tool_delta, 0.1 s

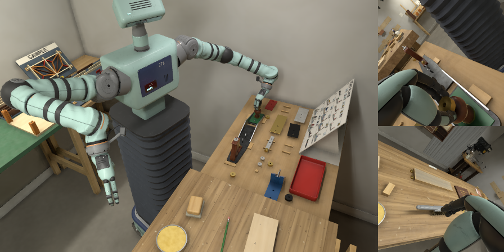R -252 661 532, 1 100 0, 29 0 -96, 81, tips 13 -10 103, 18 89 104, 3 90 105. L 363 996 1370, 0 100 0, 59 0 81, 20, tips 13 -21 104, 20 -54 105, 5 -54 106. Base. Camera 1081, -3 63 77, 100 5 0

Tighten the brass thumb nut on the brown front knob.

R501500500500500500500 L500501501500500520484t502478492i498510497m500511495 B500500500
